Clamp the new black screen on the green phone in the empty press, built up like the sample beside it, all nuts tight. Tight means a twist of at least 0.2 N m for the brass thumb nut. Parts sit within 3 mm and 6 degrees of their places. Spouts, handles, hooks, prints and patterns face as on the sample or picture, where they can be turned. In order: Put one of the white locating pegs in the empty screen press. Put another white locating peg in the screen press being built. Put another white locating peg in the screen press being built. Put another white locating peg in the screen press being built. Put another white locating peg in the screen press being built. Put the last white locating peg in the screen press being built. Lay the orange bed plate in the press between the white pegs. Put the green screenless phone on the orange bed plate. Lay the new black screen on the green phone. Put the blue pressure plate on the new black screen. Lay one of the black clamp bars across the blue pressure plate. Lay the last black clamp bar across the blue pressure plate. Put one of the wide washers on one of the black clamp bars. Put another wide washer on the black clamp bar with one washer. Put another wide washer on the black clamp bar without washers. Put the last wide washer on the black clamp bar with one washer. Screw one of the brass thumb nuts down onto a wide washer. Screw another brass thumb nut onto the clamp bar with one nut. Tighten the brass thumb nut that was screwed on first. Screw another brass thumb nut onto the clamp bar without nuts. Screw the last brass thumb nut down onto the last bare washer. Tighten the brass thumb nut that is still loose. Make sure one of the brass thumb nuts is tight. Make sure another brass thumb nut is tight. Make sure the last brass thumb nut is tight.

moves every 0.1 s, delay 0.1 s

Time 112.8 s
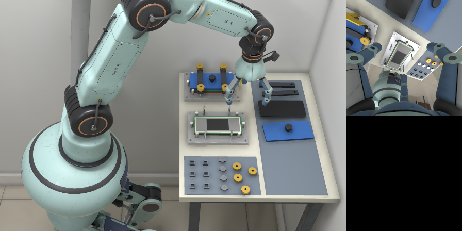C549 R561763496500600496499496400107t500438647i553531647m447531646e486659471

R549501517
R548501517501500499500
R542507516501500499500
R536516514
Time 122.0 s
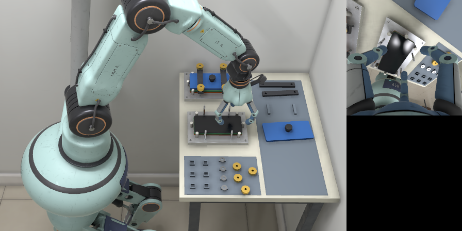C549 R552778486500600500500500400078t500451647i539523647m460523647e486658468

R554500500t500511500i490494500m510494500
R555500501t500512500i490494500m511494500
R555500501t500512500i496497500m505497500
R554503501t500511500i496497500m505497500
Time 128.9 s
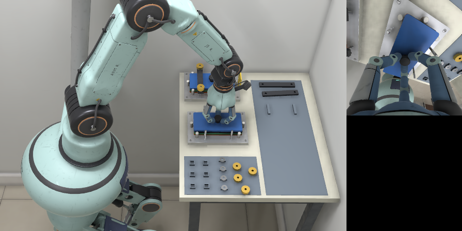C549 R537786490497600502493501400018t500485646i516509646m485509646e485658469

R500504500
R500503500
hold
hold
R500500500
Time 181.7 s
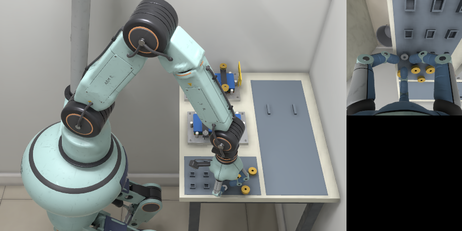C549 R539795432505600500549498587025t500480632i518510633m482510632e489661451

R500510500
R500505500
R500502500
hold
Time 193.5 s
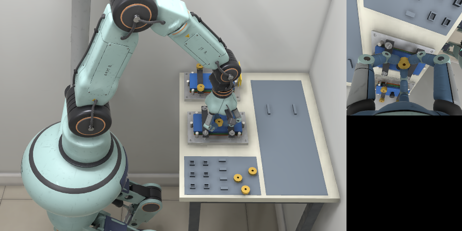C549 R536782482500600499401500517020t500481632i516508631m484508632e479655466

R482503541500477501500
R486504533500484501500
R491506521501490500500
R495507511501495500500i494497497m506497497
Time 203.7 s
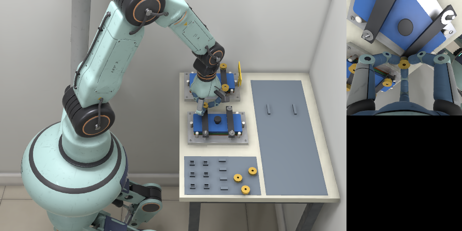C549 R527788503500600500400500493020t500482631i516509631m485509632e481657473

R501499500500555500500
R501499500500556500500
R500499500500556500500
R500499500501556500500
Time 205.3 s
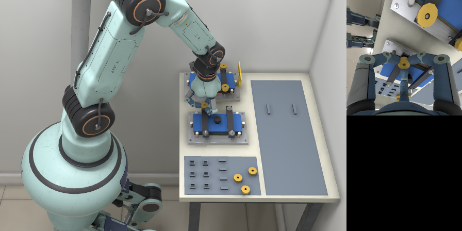C549 R527788503500600500599500484020t500482632i516509632m485509632e482657473

R500499500500555499500
R500499500501556500500
R500499500501556500500
R500499500500555500500
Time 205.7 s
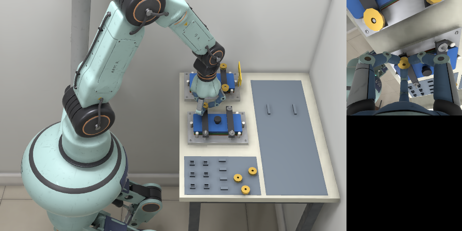C549 R527788503500600500554500416020t500482632i516509632m485509632e482657473

R500499500500556500500
R500499500500556500500
R500499500500556500500
R500499500500552500500
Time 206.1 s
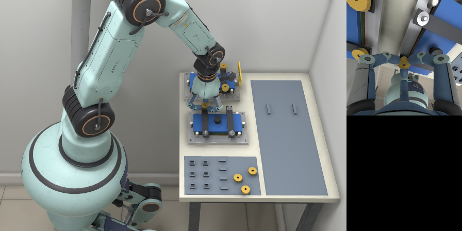C549 R527788503500600500473500404020t500482632i515509632m484509632e482657473

R500499500500533500500
hold
Rt500505497i493497495m507494494
R500499500500500500500t500503498i494497497m506495496
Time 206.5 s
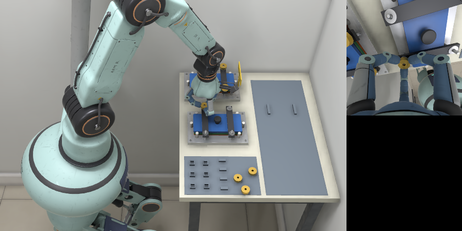C549 R527788503500600500430500428020t500482632i515509632m484509632e482657473

Ri495498498m505496497
Rt500501499i498499499m502499499
R500499501499499500500t500499500i501500500m499500500
Rt500497500i502501500m498501500
R500499500500495500500i502501499m498501499
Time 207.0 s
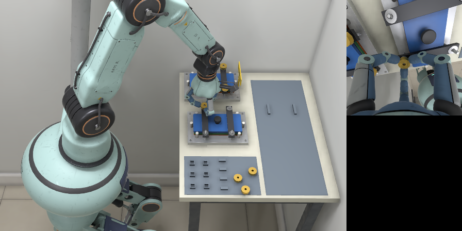C549 R527788503500600500431500428023t500481632i517510633m483509633e481657473

R500500500500476500500t500498500i501501499
R500501500500455500500
R500501500500446500500t500499500m499501500
R500500499500445500500i501501501m499501501
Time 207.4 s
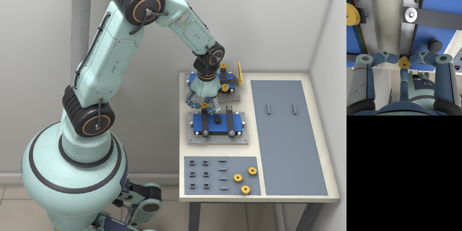C549 R527788503500600500460500408027t500478632i518511632m482510632e481657473

R500500500500445500500
R500500500500445500500
R500500500500444500500
R500500500500444500500
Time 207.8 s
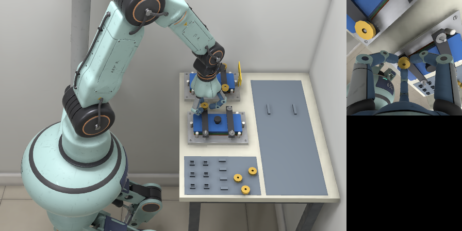C549 R527788503501600500541500409028t500478632i519511632m481511633e481657473

R500500500499445500500
R500500500499444500500
R500500500500444501500
R500500500500445501500
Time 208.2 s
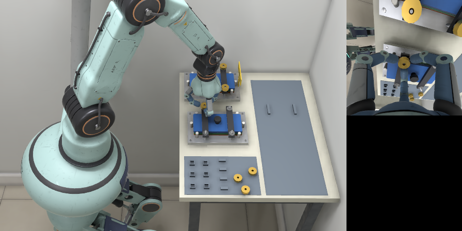C549 R527788503501600500598499481029t500478632i519511633m481511633e481657473

R500500500500445500500
R500500500500444500500
R500500500500445500500
R500500500500445500500
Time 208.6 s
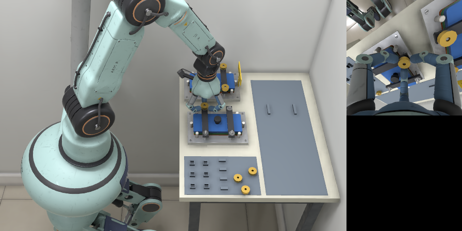C549 R527788503500600500586500551029t500478632i519511633m481511633e481657473

R500500500499444500500
R500500500499444500500
R500500500500443500500
R500500500500444500500
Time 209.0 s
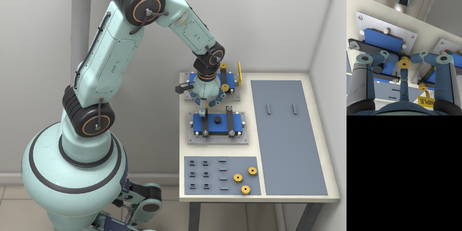C549 R527788503500600500520500598029t500478632i519511633m481511633e482657473

R500500500500445500500
R500500500500444500500
R500500500500444500500
R500500500500444500500
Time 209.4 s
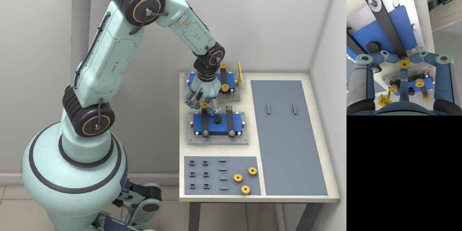C549 R527788503500600500432500573029t500478632i519511633m481511633e481657473

R500500500499444500500
R500500500499444500500
R500500500500444500500
R500500500500448500500
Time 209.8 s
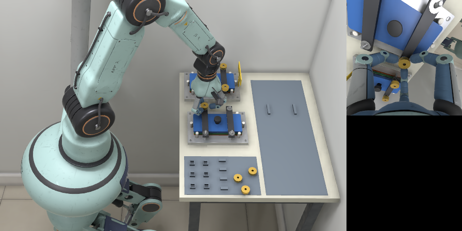C549 R527788503500600499400500509029t500478632i519511633m481511633e482657473

R500500500500467500500
R500500500500488500500
hold
hold
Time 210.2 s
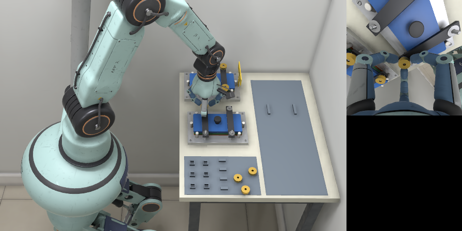C549 R527788503500600500409500459029t500478632i519511633m481511633e482657473

Rt500505501i496497500m504498500
hold
R500500500500501500500t500505500i496497500m504498500
Rt500499500i498499500m500500499
R500500500500502500500t500502498i496498497m504497497
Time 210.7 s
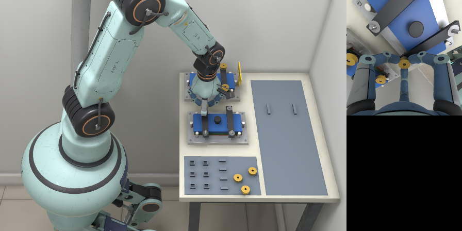C549 R527788503500600500408500460022t500482633i516509633m483510633e481657473

R500500500500506500500t500506496i492496494m509495494
R500500500500524500500
R500500500500544500500t500505497i493496496m507496496
R500500500500554500500i492496496m507495496
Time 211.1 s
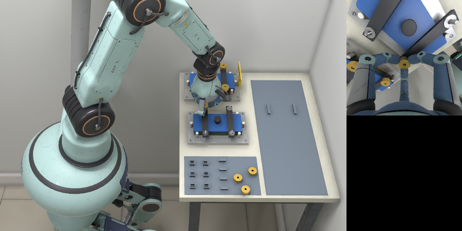C549 R527788503500600500401500485020t500482632i516509632m484509632e482657473

R500500500500556500500t500506497i491496495m508495495
R500499500500555500500t500506496i490495494m509494494
R500499500500556500500t500507496i489495493
R500500500500556499500
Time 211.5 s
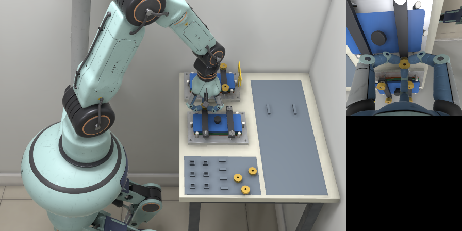C549 R527788503500600500423500563020t500482632i516508632m484509632e482657473

R500500500500555499500
R500499500501556500500
R500499500501555500500
R500499500500555500500
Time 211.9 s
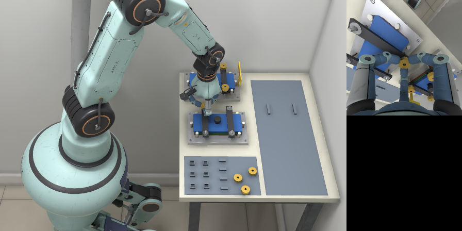C549 R527788503500600500485500599020t500482632i516508632m484509632e482657473

R500499500500556500500
R500500500500556500500
R500499500500555500500
R500499500500556500500
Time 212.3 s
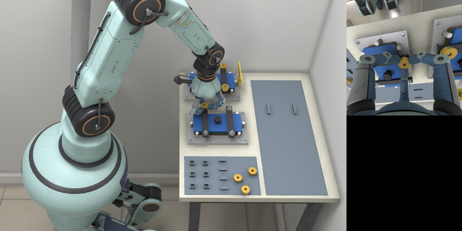C549 R527788503500600500571500570020t500482632i516509632m484509632e482657473

R501499500501556500500
R501499500501555500500
R500499500500555500500
R500499500500556500500
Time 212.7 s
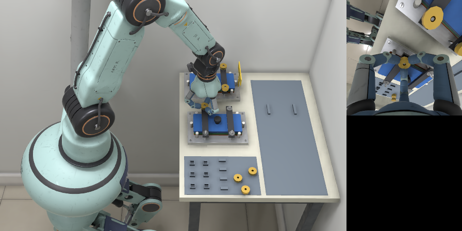C549 R527788503500600500600500494019t500482632i516508632m484509632e482657473

R501499500500555500500
R501499500500556499500
R500499500500556499500
R500499500500556500500
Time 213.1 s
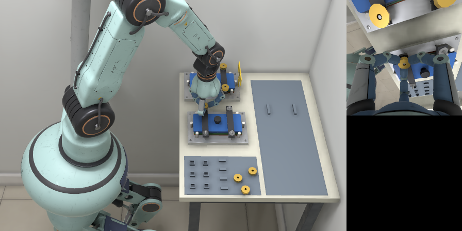C549 R527788503500600500570500429019t500482632i515508632m484508632e482657474

R500499500500556500500
R500499500500556500500
R500499500501556500500
R500499499500555500500
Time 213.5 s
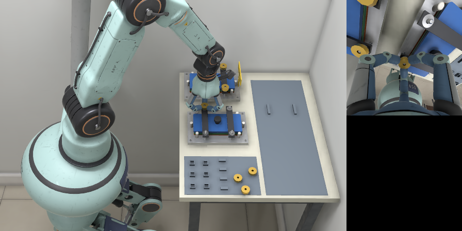C549 R527788503500600500493500400019t500482632i515508632m484508632e482657474

R500499499500551500500
R500499500500533500500
hold
Rt500506496i492495494m508496495
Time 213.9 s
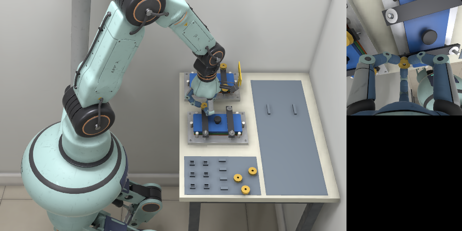C549 R527788503500600500430500428019t500482632i515509632m484508632e482657473

Rt500504497i494496496m507497496
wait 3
R500498500
hold
hold
Rt500504498i494497496m506498497
Rt500501499i498499499m502499499
R500499499500499500500t500499500i501500500m499500500
R500498499500497500500t500497500i503501500m497501500
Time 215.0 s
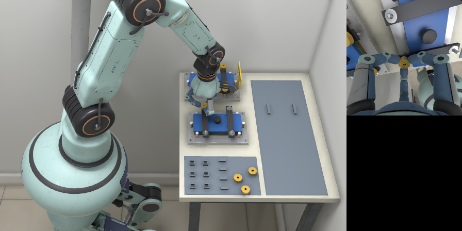C549 R527788503500600500431500428021t500481632i516509633m483509633e482657473

R500492500500491500500t500495500i504502500m496503500
R500487499500482500500t500494500i505504500m495504499
R502488494500467500500t500496500m497503500
R505491487500453500500
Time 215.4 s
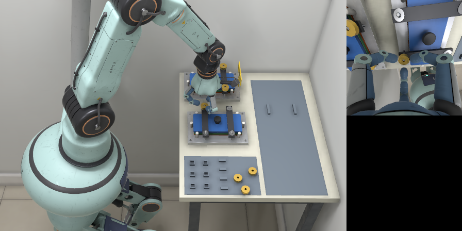C549 R527784503500600500447500415033t500475633i521511633m479512632e479656472

R510494475500445500500
R514496464500443500500
R516498456499442500500
R517499452499441500500
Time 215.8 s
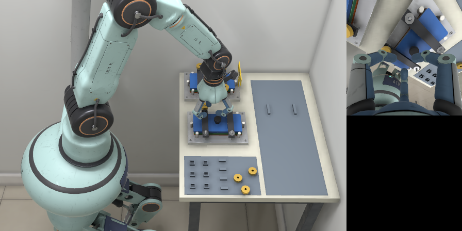C549 R532782490500600500526500403035t500474633i522513633m478513633e477655468

R518500451500440500500
R519500451500441500500
R518500451499441499500
R518501451499441499500
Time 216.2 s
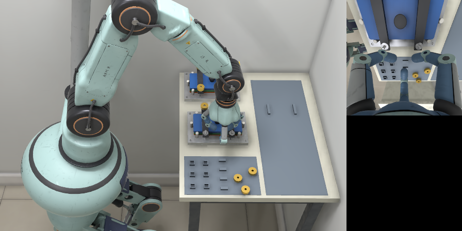C549 R540782469500600501591501459035t500474633i522513633m478513633e480655463

R518504451499440500500
R518507453499441500500
R517514458499442499500
R514521466499447499500
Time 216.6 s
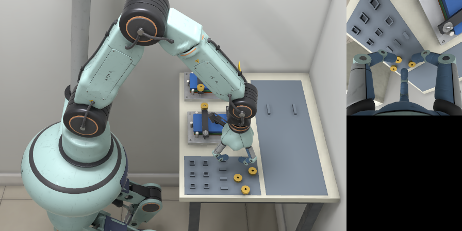C549 R547784448500600501590500544035t500474633i522513633m478513633e486658458

R508523479499460499500
R503520492499475500500
R501512499499487500500
hold
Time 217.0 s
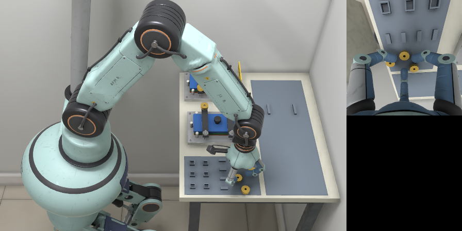C549 R550793440500600501556500583035t500474633i522513633m478513633e494664453

R500500500
hold
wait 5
R500501500
hold
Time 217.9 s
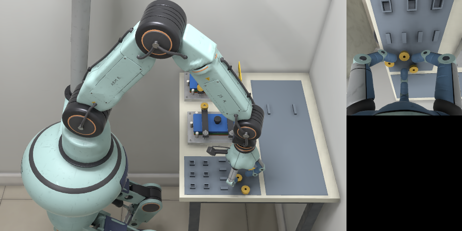C549 R550793440500600500554500584035t500474633i522513633m478513633e495664454

hold
hold
R499508500
R499516500
R499517501
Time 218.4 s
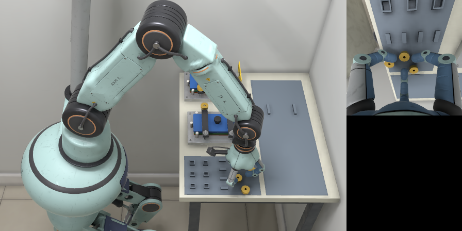C549 R550795440500600500555500584035t500474633i522513633m478513633e496665453

R500513501
R499507500
hold
hold
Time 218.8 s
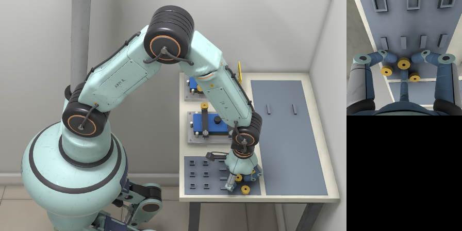C549 R550800440500600500554500584035t500474633i522513633m478513633e499667453

hold
Rt500506500i496497500m505497500
hold
Rt500505500i496497500m505497500
Rt500503500i495498500m505497500
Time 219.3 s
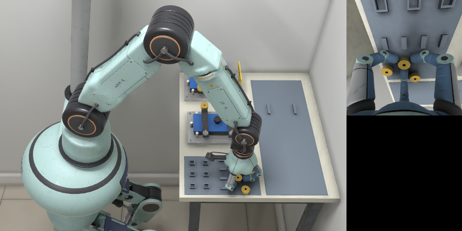C549 R550800440500600500554500584028t500479633i520511633m481511633e499667453

Rt500503500i495498500m505497500
Rt500499500i498499500m500500499
Rt500501498i497498497m503498497
Rt500503497i494497495m507496495
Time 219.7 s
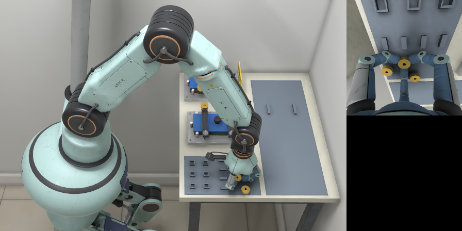C549 R550800440500600500554500584022t500480633i517509633m484509634e499667453

Rt500505497i493497495m508496495
Rt500503498i495498497m506497497
Ri496498498
hold
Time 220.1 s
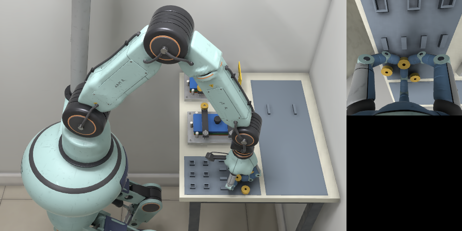C549 R550800440500600500554500584020t500481632i516509632m485508632e499667453

hold
R500494500
R500486501500498500500
R498476503500490500500
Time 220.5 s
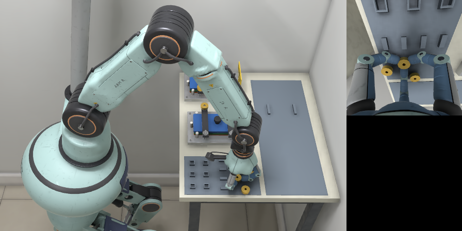C549 R550800440500600500554500584021t500481632i516509632m485508632e499667453

R495470507500480500500
R490469516500467500500
R485473524500455500500
R481481531500448500500i495497497
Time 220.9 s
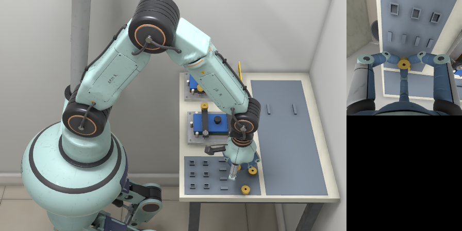C549 R547788444500600500528500596021t500481632i516509632m485508632e490660456

R478489535500446500500t500504498i494496496m507496496
R477495537500445500500i493496496m508496495
R477498537500445500500
R478500537500444501500m507496496
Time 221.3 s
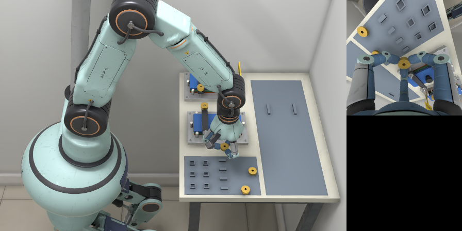C549 R538782458501600500450501587020t500481632i516508632m485508632e479655461

R479502535500447501500
R482503529500454500500
R486504522501463500500
R491505514501477501500
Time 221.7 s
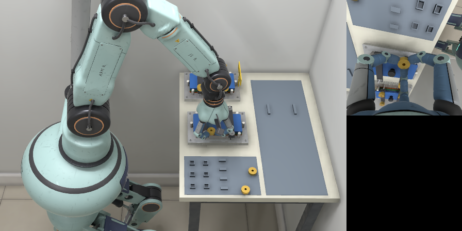C549 R530782472501600499406501533020t500481632i516508632m485508632e474653464

R496506507500489501500
R499505502i494497497m506497497
Rt500503499i495498498m504498498
R500500500501500500500
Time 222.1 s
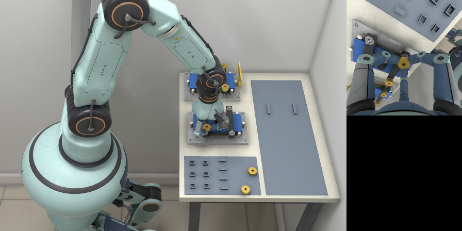C549 R527785477500600499400500503020t500481632i516508632m485508632e475653465

Ri495497497m505497497
hold
hold
hold
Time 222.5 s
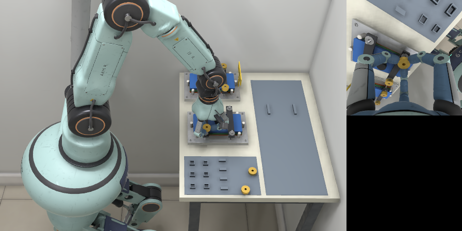C549 R527785477500600500400500503021t500480632i516508632m485508632e475653464

R499500500
R498500500
R498502501500499500500
R499504501500496500500
